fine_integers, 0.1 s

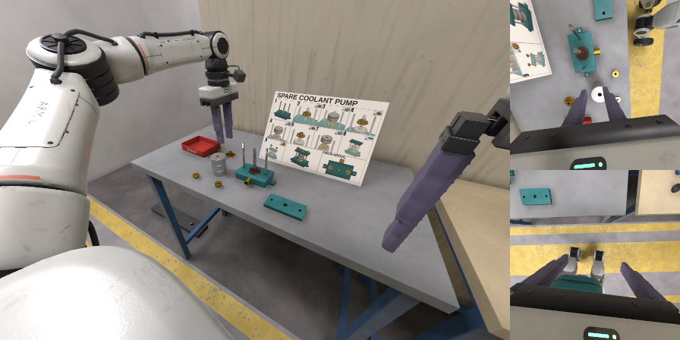R 318 -61 242, 0 0 -100, 0 -100 0, 128. L 504 488 161, 1 0 -100, -98 -17 -1, 38. Base. Camera 138 56 406, 64 52 -57, 63 -78 0
31780,-6084,24243,31410,0,0,12800,50352,48831,16056,-24047,20187,-92,3840,0,0,0

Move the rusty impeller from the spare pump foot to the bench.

31798,-6101,24236,31417,1,0,12800,52643,44116,16956,-24069,20193,-27,3840,1,0,0
